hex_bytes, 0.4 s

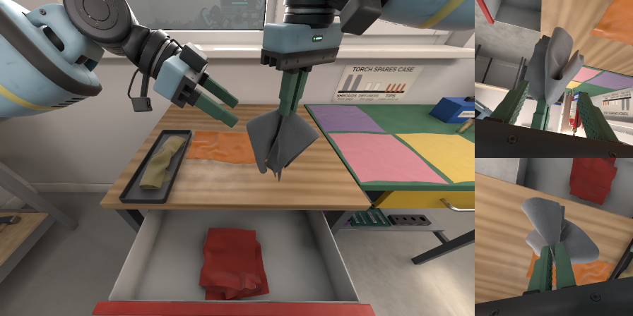R 94 133 288, 0 100 0, -88 0 -48, 7. L -13 139 293, 79 61 0, 0 0 100, 66. Base. Head 0 42. Camera 1148, 0 67 74, 100 0 0

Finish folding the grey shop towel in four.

800800800800800800F3E80D80C9E18017E28025F1800800800800800
